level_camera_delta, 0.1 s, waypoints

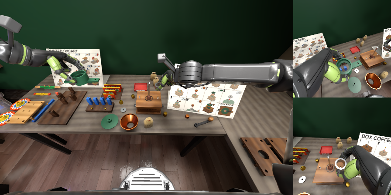R 69 337 406, -47 87 17, 34 0 94, 38, tips 15 20 124, 23 73 125, 6 73 125, -10 43 56, -22 42 51. L -287 234 348, 49 87 -1, -3 0 -100, 52, tips 15 -12 124, 24 -80 125, 6 -80 125, -10 -43 56, -22 -42 51. Base. Head 0 47. Camera 558, 0 73 69, 100 0 0

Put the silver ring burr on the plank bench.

R518520486500495500486t502524494i499489498m499489497r500500500l501499501 L499499500500499500486t503471494i499516497m500513497r500501500l500500500 B500500500 E498499
